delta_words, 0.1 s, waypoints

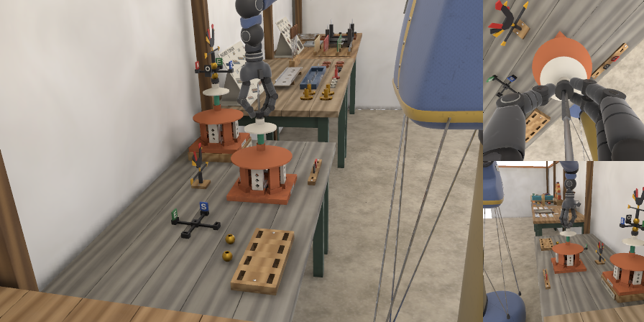R 30 478 1624, 3 100 0, 93 -3 38, 23, tips 0 -25 176, 15 20 178, -15 22 177. Base. Camera 784, -2 38 93, 100 6 0

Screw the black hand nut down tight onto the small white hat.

R right 2 up 1 near 2 cw 15 close 15t500512496i500490496m500490497 B500500500
